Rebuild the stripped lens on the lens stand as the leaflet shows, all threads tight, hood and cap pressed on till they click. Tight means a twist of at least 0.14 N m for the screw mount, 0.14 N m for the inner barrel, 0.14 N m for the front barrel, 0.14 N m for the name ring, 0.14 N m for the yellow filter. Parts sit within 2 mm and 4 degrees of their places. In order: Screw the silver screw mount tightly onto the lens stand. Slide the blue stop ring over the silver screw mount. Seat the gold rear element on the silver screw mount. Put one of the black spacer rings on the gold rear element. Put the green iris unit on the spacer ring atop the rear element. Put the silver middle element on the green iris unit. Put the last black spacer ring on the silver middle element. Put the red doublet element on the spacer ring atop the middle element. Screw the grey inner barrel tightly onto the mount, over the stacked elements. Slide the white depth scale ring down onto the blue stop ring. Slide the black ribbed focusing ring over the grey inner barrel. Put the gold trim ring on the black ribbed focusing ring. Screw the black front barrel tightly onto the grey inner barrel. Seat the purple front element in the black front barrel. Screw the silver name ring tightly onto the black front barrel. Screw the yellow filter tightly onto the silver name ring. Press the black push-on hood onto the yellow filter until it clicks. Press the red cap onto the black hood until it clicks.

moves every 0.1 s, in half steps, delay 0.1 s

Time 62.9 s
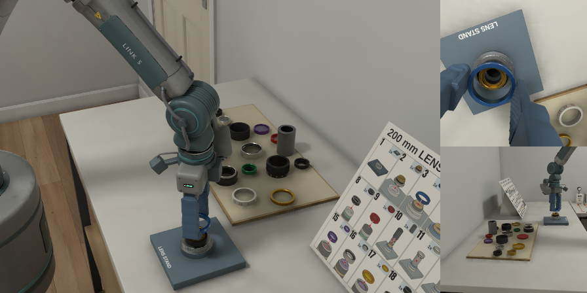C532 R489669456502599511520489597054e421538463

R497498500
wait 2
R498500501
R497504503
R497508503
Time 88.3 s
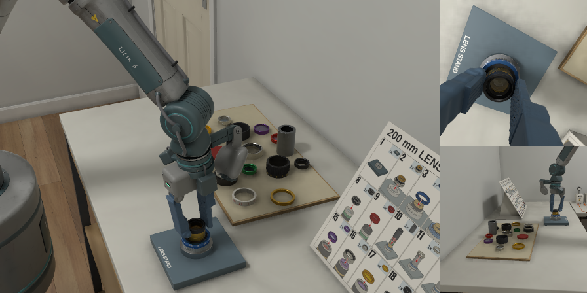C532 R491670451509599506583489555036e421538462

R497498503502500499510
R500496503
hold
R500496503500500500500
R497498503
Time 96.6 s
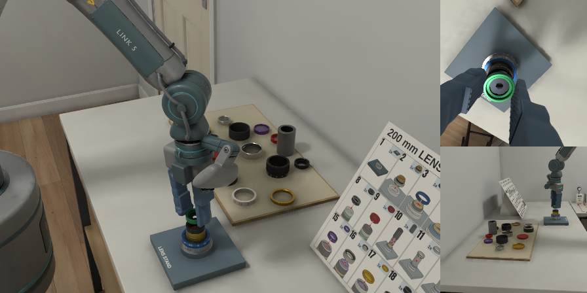C532 R491664446508599493576489436036e417535464

hold
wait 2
R497500500
R497504497499500498500
R497508497
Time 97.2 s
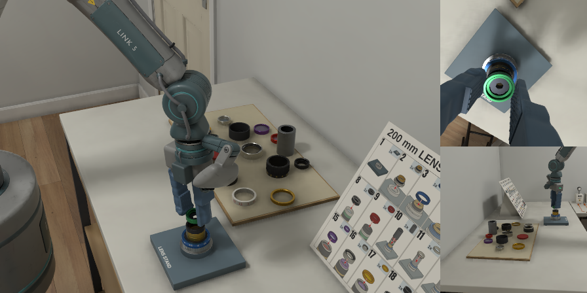C532 R491664446508599493576489436036e417535464

R497508500
R496508501
R497508503
R497508500
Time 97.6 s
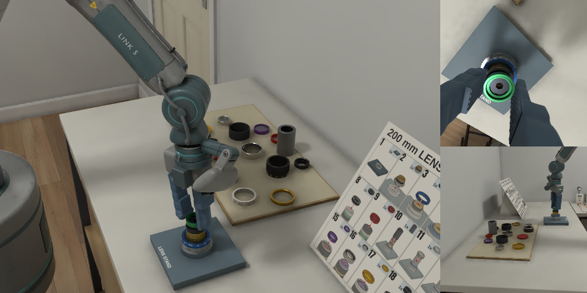C532 R491666446509599493576488436036e418536464

R498506501
R497504500
hold
hold
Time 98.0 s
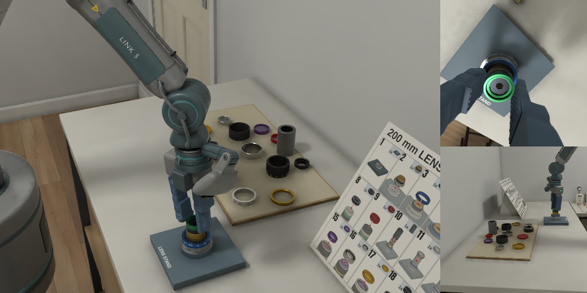C532 R491668446509599493576488436036e419536463

R498498501500500500510
hold
hold
R497496500
hold
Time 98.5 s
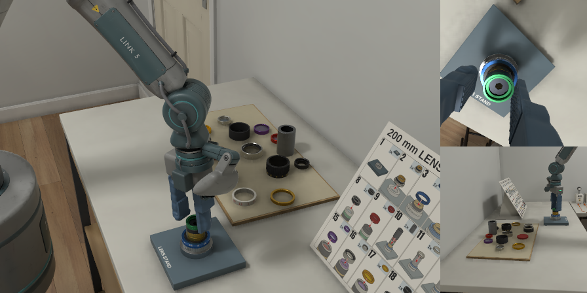C532 R491668446509599493576489436046e419536463

R497494500
R500482503
R499468508
R503460531500498500500
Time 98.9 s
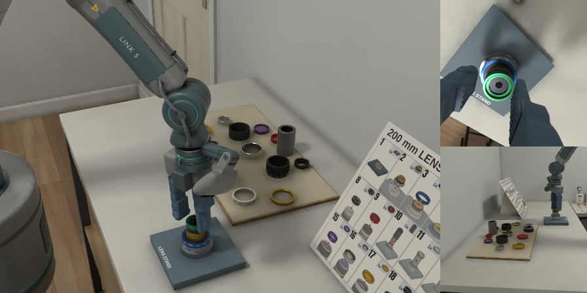C532 R491667446509599493576489436046e419536463

R507462560500496500500
R510470592500496500500
R513478613500496500500
R513484626500496500500
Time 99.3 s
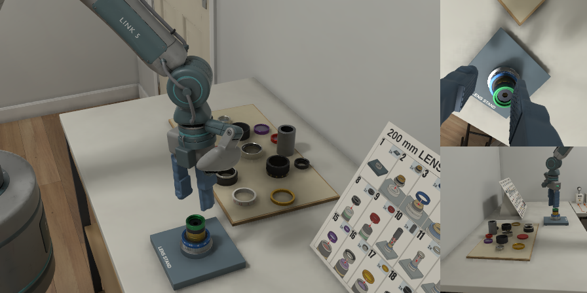C532 R493660456509599493577488437046e415533469

R514488630500494500500
R514494633
R514498636503496500500
R514500636503494500500
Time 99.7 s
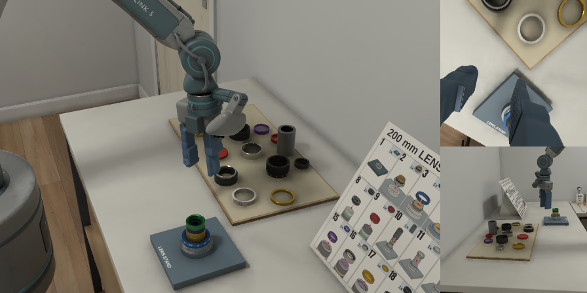C532 R495658482509599492579488440046e416534480

R515502634
R515504634502496499500
R515508634502496499500
R515510634503494500500
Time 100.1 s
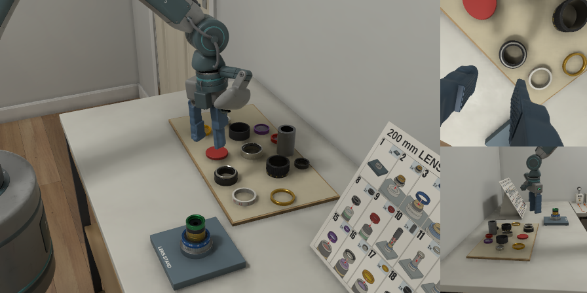C532 R499658509509599493580488442046e419537491

R515514634503494500500
R517516633
R514520633500496500500
R516524632502494499500
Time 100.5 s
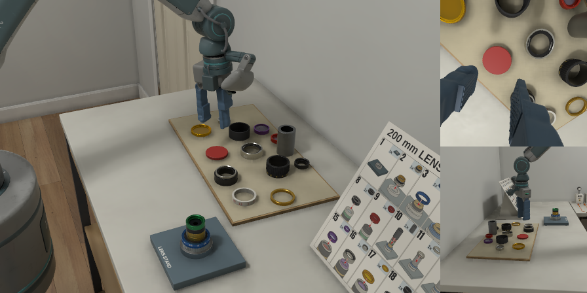C532 R501661536509599493582488445046e424545505

R516530629502494499500
R515534622503494500500
R513540613
R511546593502496499500
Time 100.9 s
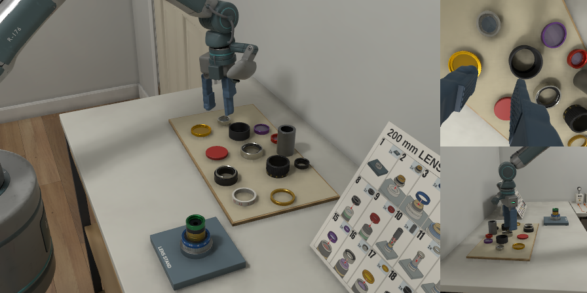C532 R504667562509599493584488448046e429557519

R509548569502496499500
R505544540
R504538520
R501522504
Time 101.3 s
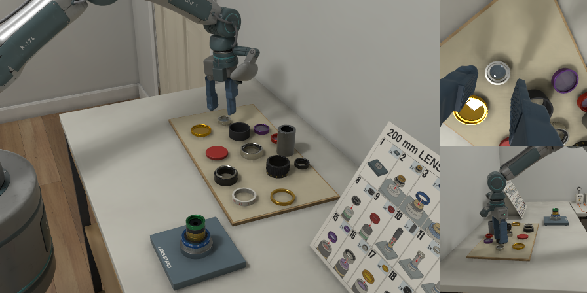C532 R506676578509599493586489450046e433569529

R500506500502498499500
hold
hold
hold
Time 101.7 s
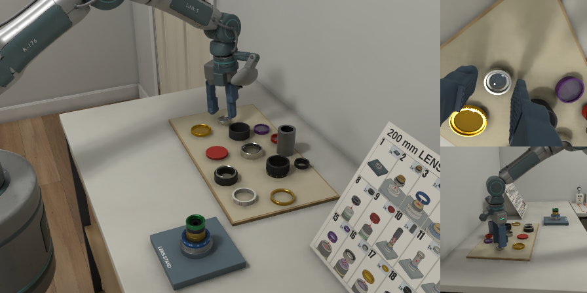C532 R506679579510599494586488450046e434571530

R499498496
hold
R499502496
R500506494
R500508494
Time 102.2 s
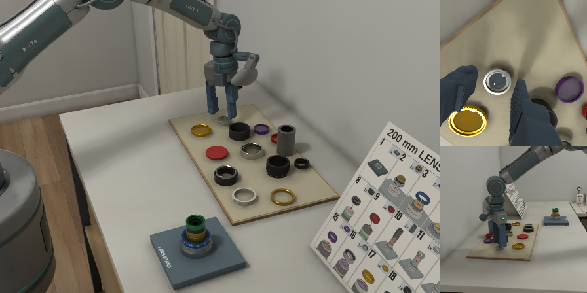C532 R506680579510599494586488450046e434571530

R499506496
R497506497
R497508497
R499508498
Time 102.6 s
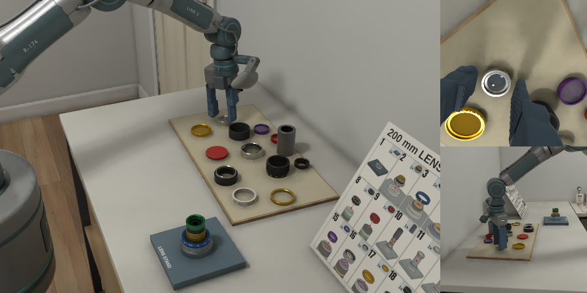C532 R506682579510599494586488450046e434572530

R499506498
R499506498
R499506496
hold
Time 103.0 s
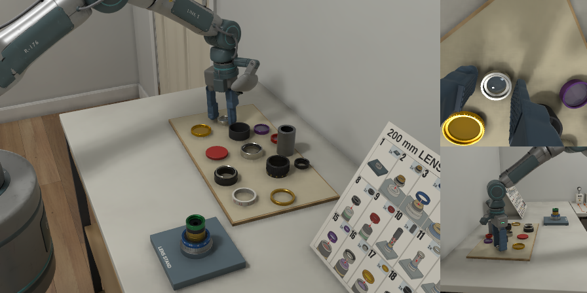C532 R506684579510599494586488450046e435573530

R500500497
R499498498502500499478
hold
hold
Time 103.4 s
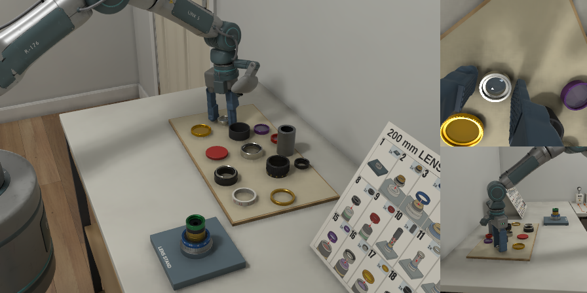C532 R507685579510599494586488450046e435573530

hold
hold
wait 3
R499496496
R500496494
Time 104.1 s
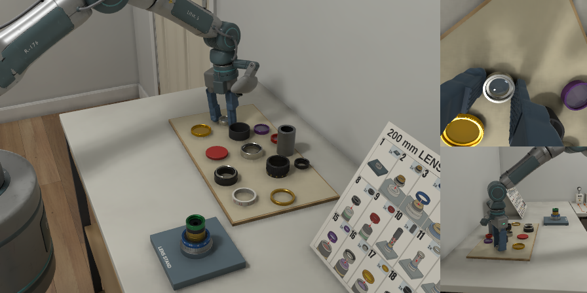C532 R506685579510599495586488450036e435573530

hold
hold
hold
R497480497
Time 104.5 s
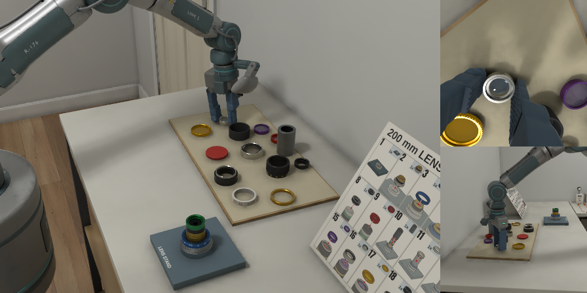C532 R507685578510599495586488450036e435573530

R497462497
R498438491
R496426477
R493422446
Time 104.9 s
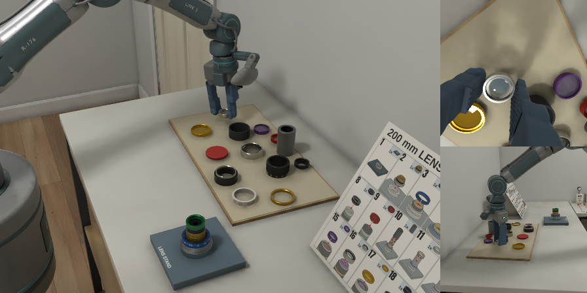C532 R506677577511599495586488450036e434570529

R487426411500500503500
R483438385
R483450372
R482462365
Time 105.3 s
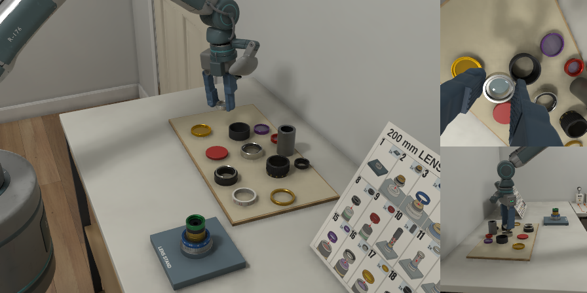C532 R504663559510599495586489450036e429555518

R482470362
R482474362
R481480361
R481482361
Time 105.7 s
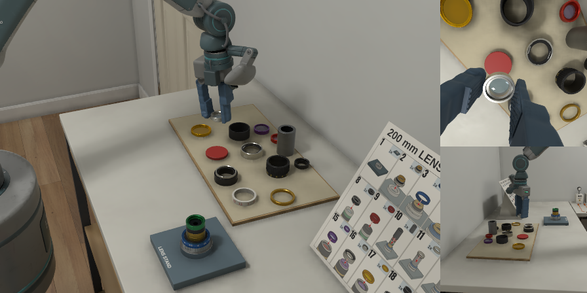C532 R501658532510599495586489450036e423543503

R481486361
R481488361
R481492361
R481494361
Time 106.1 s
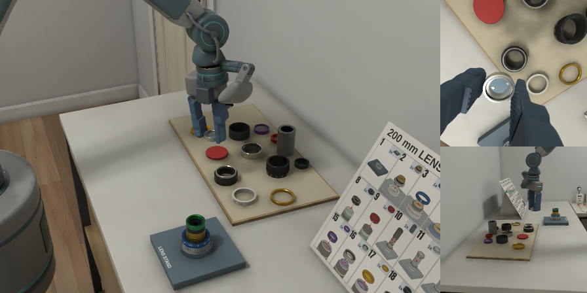C532 R498656504510599495586489450036e418536490

R481496364
R481500364
R482504362
R482508365
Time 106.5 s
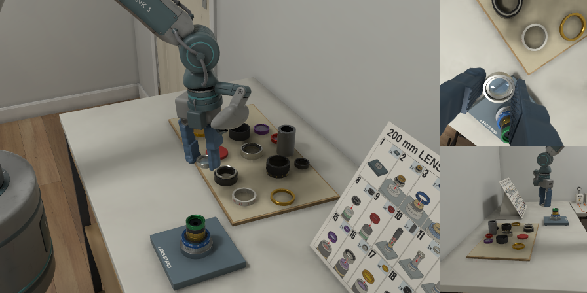C532 R495655477510599495586489450036e414533478

R484508374
R484512392
R487516411
R491520437
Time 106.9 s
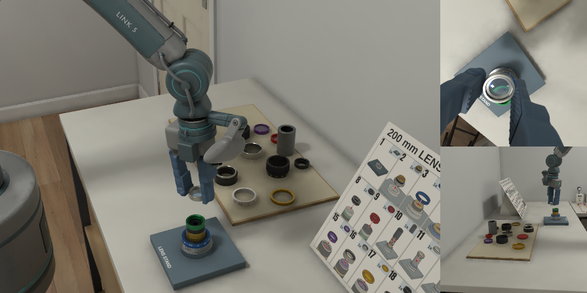C532 R492658453509599495586489450036e414532468

R493520458
R494512481
hold
hold
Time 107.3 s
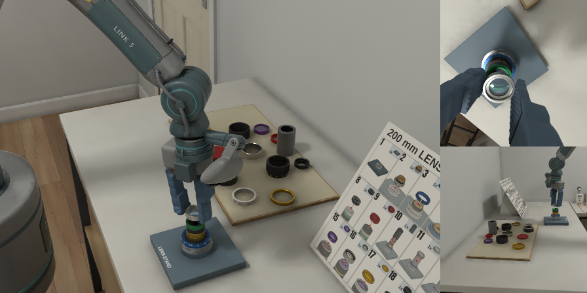C532 R491662445509599494586489450036e416534464

R498498501
hold
R498498501502502499500
hold
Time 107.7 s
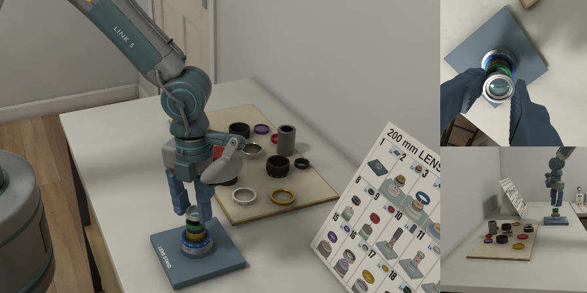C532 R492662445509599494586489450036e416534464

R497500503
R497504505
R498508507
R498508504
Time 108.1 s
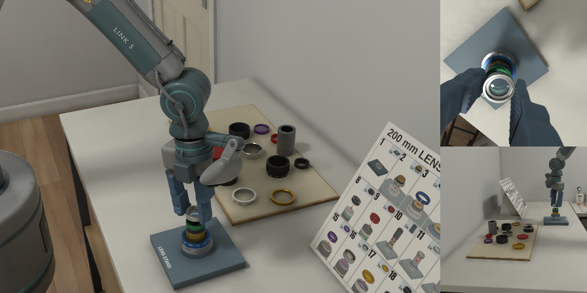C532 R491662446510599495586489450036e416534463

R498508501
R497508500
R497508500
R497508500
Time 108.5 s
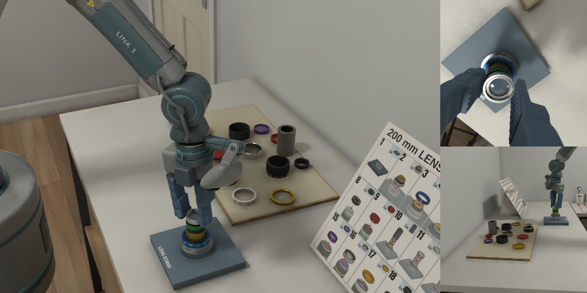C532 R492665446510599495586489450036e417535463

hold
R497500503
hold
hold
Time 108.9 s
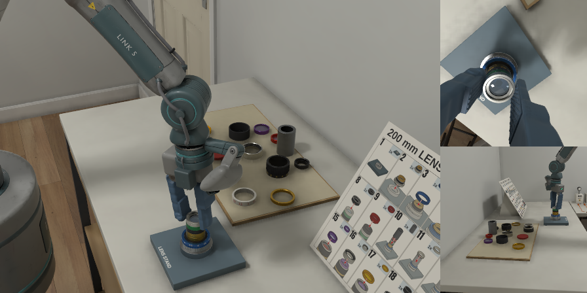C532 R492666446510599495586489450036e418536463

hold
R498498501500500500510
R500496500
hold
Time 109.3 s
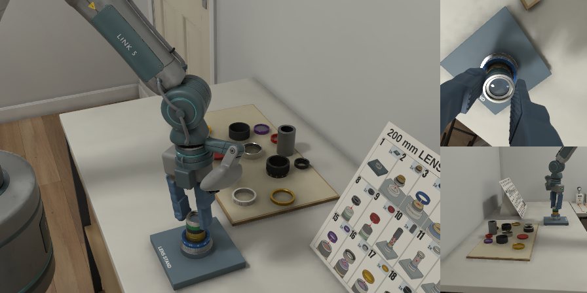C532 R492666446510599495586489450036e418536463

hold
hold
R497494500500498500500
R498480501500488500500
R502466506500474500500
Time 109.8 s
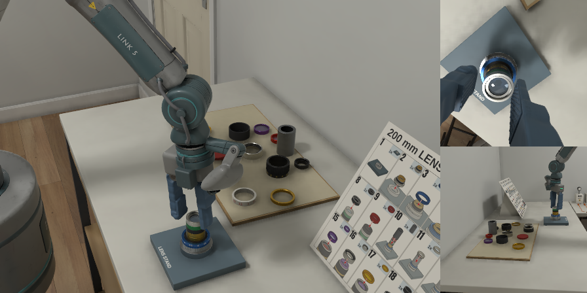C532 R492665446510599495586489451047e418536463

R515458524499458498500
R530462548500446500500
R551472575500436500500
R564480593502428499500
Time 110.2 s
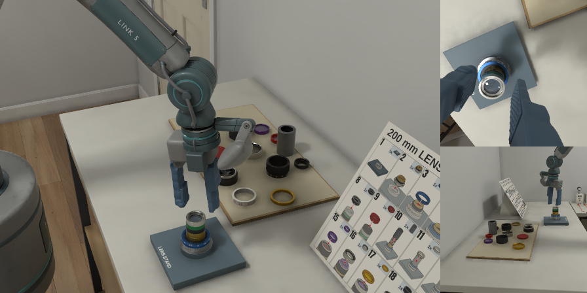C532 R496658452511599498597489479047e416534465

R570490606502424499500
R574494611502422499500
R574500613502424499500
R575504612502424499500
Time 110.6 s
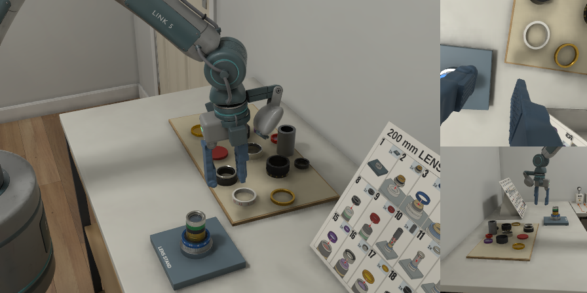C532 R511656473510599503594489531047e423538472

R574508611503424500500
R575512612503422500500
R574516611503422497500
R572520612503424497500
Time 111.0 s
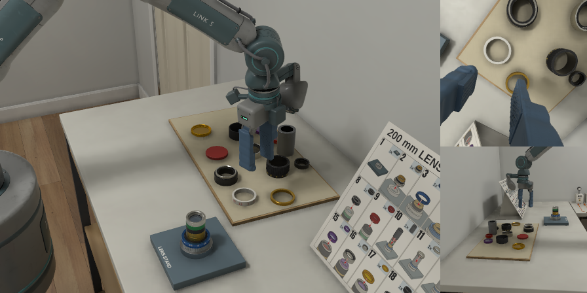C532 R526659496506600508565490575047e436549481

R573524609502424499500
R571528608502424499500
R569536602502430499500
R561544593503438497500
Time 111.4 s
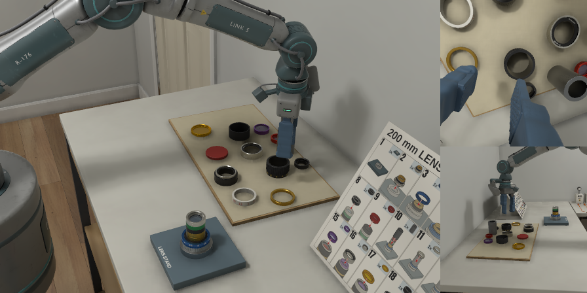C532 R540664518501599510518490598047e449567491

R547554570503452497500
R529558546502466499500
R513554521502482499500
R502544506
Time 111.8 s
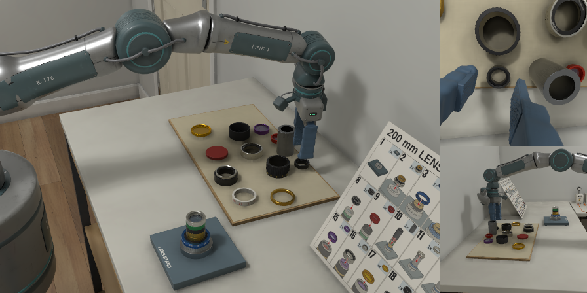C532 R549675531497599510487489599047e459593499

R499522498
hold
hold
hold
hold
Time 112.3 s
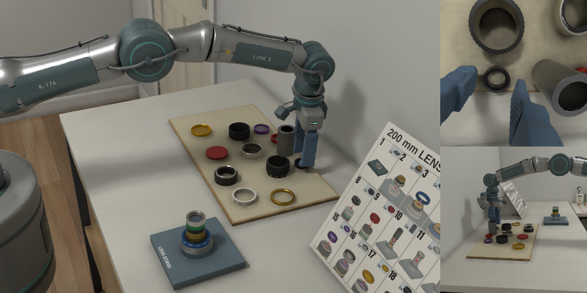C532 R550679531498599511486489598047e460598500

hold
R493498501
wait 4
R496502498
R496504498
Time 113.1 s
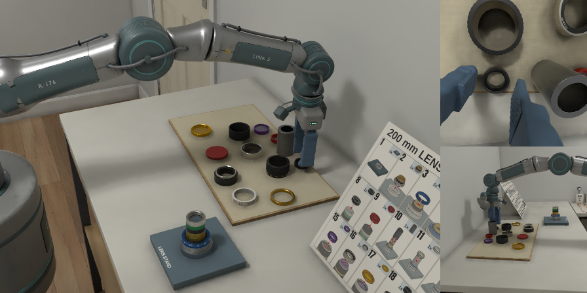C532 R549680531498599511486489598047e460597500

R496508498
R494508500
R494508500
R496506501
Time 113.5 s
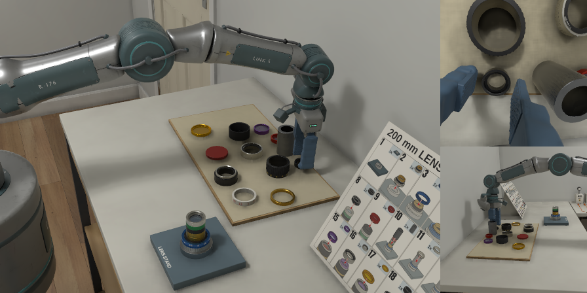C532 R549681531498599511486489598047e460598500

R497506500
R497508500
R496506498
R494506500
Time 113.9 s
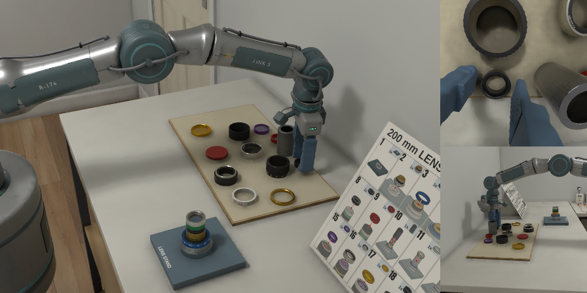C532 R549683531498599511486489598047e460599500

hold
hold
hold
R497496500500500500477
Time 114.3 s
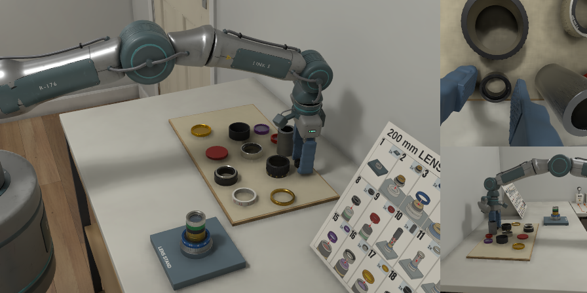C532 R549685531498599511486489598047e461599500

hold
hold
hold
hold
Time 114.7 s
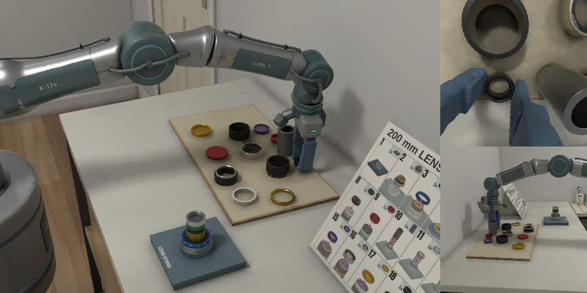C532 R549685531498599511486489598036e461599500

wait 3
R494482500
R493464498
R489440491
R480428480
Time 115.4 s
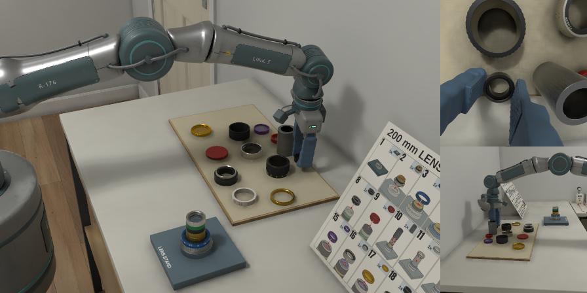C532 R549680531498599511486489598036e460597499

R465418462
R449416444
R435422424
R424434412
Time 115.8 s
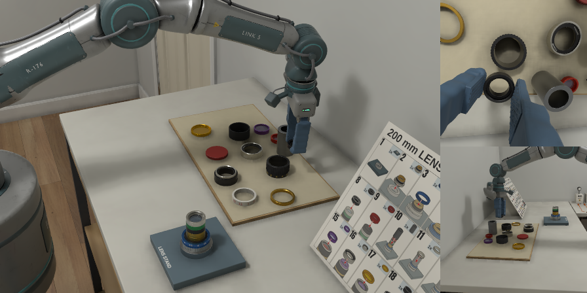C532 R542665522499599511486488598036e454578495

R418450404
R415460401
R414468400
R413474398
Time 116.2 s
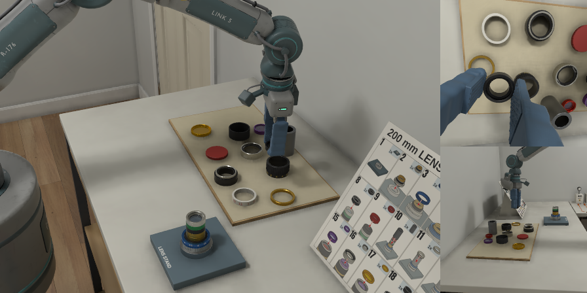C532 R526656503499599512486488598036e442556485

R413482398
R413488398
R413494398
R414498397
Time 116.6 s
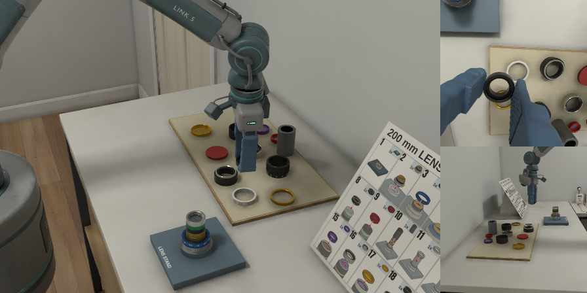C532 R509653482499599512486488598036e429543475

R415504401
R421508407
R431514420
R444518435
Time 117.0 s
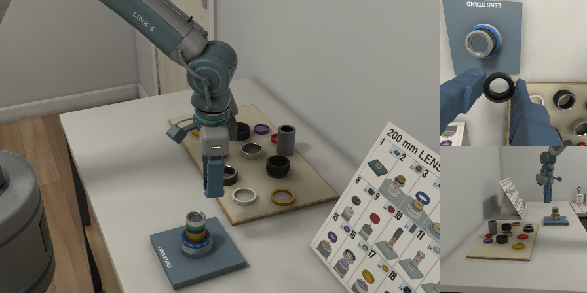C532 R493654463498599512486488598036e418535467

R461522454
R475522471
R487514485
hold
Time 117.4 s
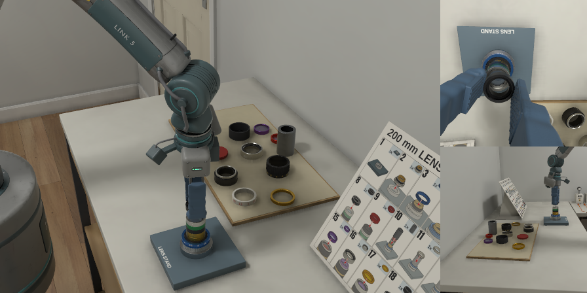C532 R486659454498599511486488598036e416534463

hold
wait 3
R500498503
hold
hold
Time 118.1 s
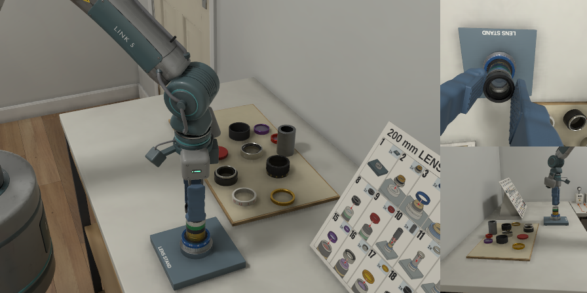C532 R486659454498599511486489598036e416534463

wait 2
R497500500
R497506500502500499500
R498508501
R498508501
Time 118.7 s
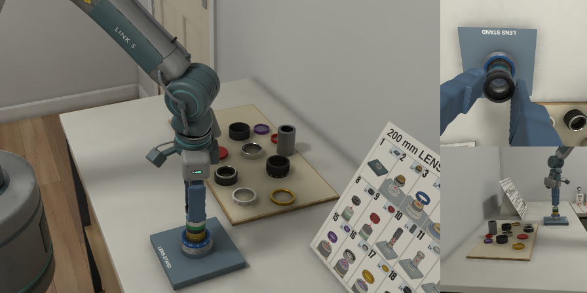C532 R487660454498599511486488598036e417535462

R497506503499500498500
R496508501
R496508501
R497508500
